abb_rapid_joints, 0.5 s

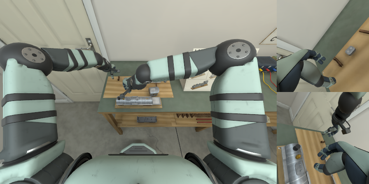R joints 121 9 69 110 51 14 -20, 465 64 990, 3 3 -100, 85 52 4, 18, tips 12 24 104, 20 55 106, 5 54 105, -8 34 55. L joints 123 16 28 84 27 -2 -20, 639 187 948, -1 0 -100, -100 2 1, 52, tips 12 -7 104, 20 -73 105, 5 -70 105, -9 -34 56. Torso joints 732. Base. Head 0 55. Camera 127 1 1454, 57 0 -82, 0 -100 0
T_ROB_R: MoveAbsJ [120.6,9.0,68.6,110.3,50.6,14.4,-19.5], vmax, fine, tool0;
T_ROB_R: g_MoveTo 18.1;
T_ROB_R: Set_thumb [12.0,23.8,104.1];
T_ROB_R: Set_index [20.1,54.7,105.7];
T_ROB_R: Set_middle [5.4,54.4,105.0];
T_ROB_R: Set_ring [-8.2,33.8,55.1];
T_ROB_L: MoveAbsJ [123.3,16.5,28.0,84.1,26.5,-2.3,-20.3], vmax, fine, tool0;
T_ROB_L: g_MoveTo 52.2;
T_ROB_L: Set_thumb [12.5,-6.5,104.3];
T_ROB_L: Set_index [20.0,-72.5,105.3];
T_ROB_L: Set_middle [5.3,-70.1,105.0];
T_ROB_L: Set_ring [-8.5,-33.6,55.6];
Set_torso [732.3];
Set_base [0.0,0.0,0.0];
Set_head [0.0,55.1];

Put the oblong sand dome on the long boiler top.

T_ROB_R: MoveAbsJ [122.5,22.2,61.9,110.2,50.6,12.4,-23.0], vmax, fine, tool0;
T_ROB_R: g_MoveTo 17.6;
T_ROB_R: Set_thumb [12.2,24.6,104.2];
T_ROB_R: Set_index [20.1,54.8,105.7];
T_ROB_R: Set_middle [5.4,55.2,105.0];
T_ROB_L: MoveAbsJ [113.1,3.9,31.1,71.3,27.8,-2.9,-15.6], vmax, fine, tool0;
T_ROB_L: g_MoveTo 34.2;
T_ROB_L: Set_thumb [12.5,-15.6,104.4];
T_ROB_L: Set_index [19.8,-62.2,105.3];
T_ROB_L: Set_middle [5.3,-61.8,105.1];
T_ROB_L: Set_ring [-8.5,-33.6,55.7];
